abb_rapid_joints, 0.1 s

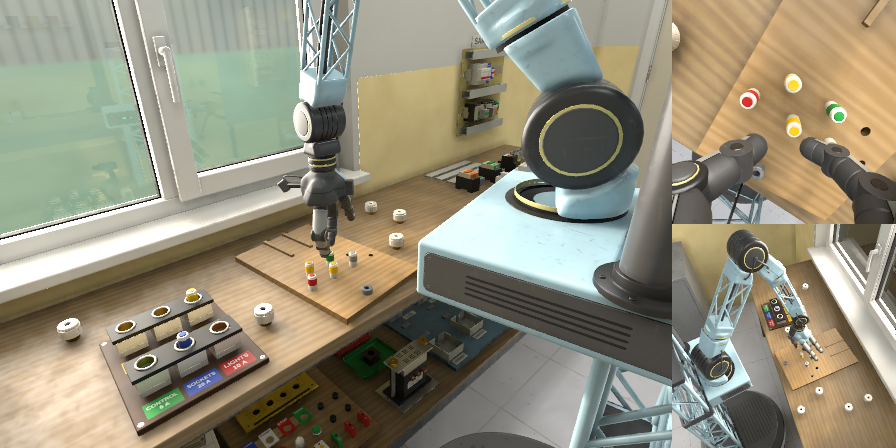R joints -14 30 -12 134 20 18 48, 517 28 118, 0 0 -100, 45 -90 0, 30, tips 0 -28 176, 30 121 161, 0 25 178, -30 124 157. Torso joints 551. Camera -50 644 544, 60 -69 -41, -77 -64 -5
MoveAbsJ [-13.9,30.1,-11.7,133.8,20.0,17.7,48.0], vmax, fine, tool0;
g_MoveTo 30.4;
Set_thumb [0.0,-28.2,175.8];
Set_index [30.3,120.6,160.6];
Set_middle [0.0,25.5,178.5];
Set_ring [-30.3,124.3,156.9];
Set_torso [551.2];

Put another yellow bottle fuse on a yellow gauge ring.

MoveAbsJ [-11.2,31.4,-10.3,134.0,20.4,15.9,45.8], vmax, fine, tool0;
g_MoveTo 30.2;
Set_thumb [0.0,-28.6,175.8];
Set_index [30.3,124.9,156.6];
Set_middle [0.0,26.3,178.5];
Set_ring [-30.3,124.0,157.2];
